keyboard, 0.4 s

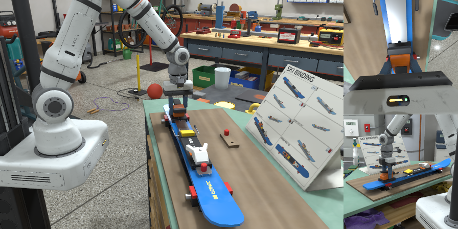R 24 446 1063, 0 100 0, -99 0 -17, 44. Camera 1411, 0 40 92, 100 0 0

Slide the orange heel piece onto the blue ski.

> d13 s72 x10
